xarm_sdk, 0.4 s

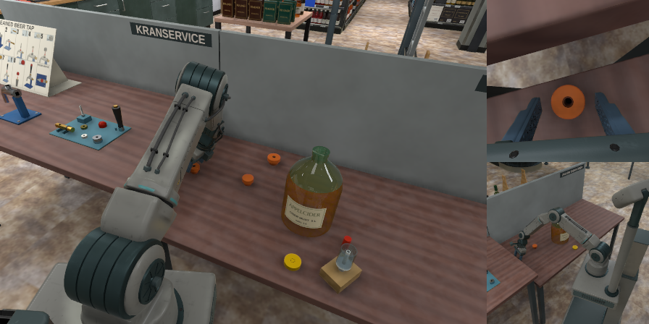R 707 27 41, 20 35 -91, 85 -52 -1, 66. Camera -188 -193 741, 80 3 -60, 6 -100 3
arm.set_servo_cartesian([706.7, 27.5, 40.9, -179.3, -24.1, 58.4])
arm.set_gripper_position(507)

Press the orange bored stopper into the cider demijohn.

arm.set_servo_cartesian([709.1, 30.6, 32.5, -179.4, -24.1, 58.4])
